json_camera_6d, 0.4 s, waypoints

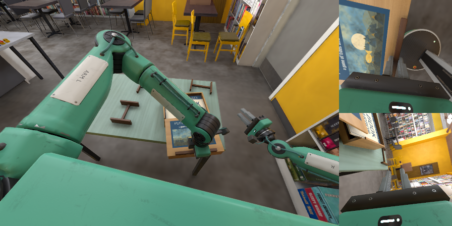R 365 1 615, -34 -68 65, 4 -70 -71, 24. L 120 172 548, 4 61 79, 8 79 -61, 13. Base. Camera 640, 0 -62 -78
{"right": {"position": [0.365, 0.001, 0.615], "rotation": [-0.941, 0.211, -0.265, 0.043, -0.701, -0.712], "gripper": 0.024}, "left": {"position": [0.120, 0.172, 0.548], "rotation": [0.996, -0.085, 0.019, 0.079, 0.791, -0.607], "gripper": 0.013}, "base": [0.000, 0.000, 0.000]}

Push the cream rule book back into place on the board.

{"right": {"position": [0.269, 0.043, 0.627], "rotation": [-0.891, 0.293, -0.346, 0.022, -0.733, -0.679], "gripper": 0.000}, "left": {"position": [0.042, 0.165, 0.538], "rotation": [0.996, -0.083, 0.017, 0.077, 0.796, -0.600], "gripper": 0.000}, "base": [0.000, 0.000, 0.000]}
